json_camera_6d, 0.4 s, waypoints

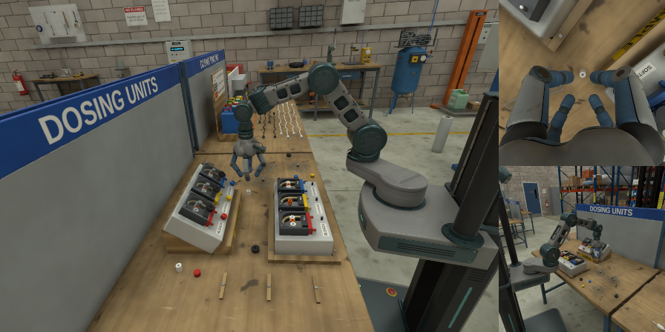R -3 30 1031, 6 89 46, -99 0 13, 45, tips 0 -32 158, 32 0 158, 0 32 157, -32 0 157. Base. Camera 612, -5 -88 -46
{"arm": {"position": [-0.003, 0.030, 1.031], "rotation": [-0.115, 0.461, -0.880, -0.991, 0.004, 0.131], "gripper": 0.045, "thumb": [0.000, -0.032, 0.158], "index": [0.032, 0.000, 0.158], "middle": [0.000, 0.032, 0.157], "ring": [-0.032, 0.000, 0.157]}, "base": [0.000, 0.000, 0.000]}

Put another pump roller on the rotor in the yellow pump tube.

{"arm": {"position": [-0.007, 0.074, 1.058], "rotation": [-0.078, 0.462, -0.883, -0.996, 0.008, 0.092], "gripper": 0.045, "thumb": [0.000, -0.032, 0.158], "index": [0.032, 0.000, 0.158], "middle": [0.000, 0.032, 0.157], "ring": [-0.033, 0.000, 0.157]}, "base": [0.000, 0.000, 0.000]}
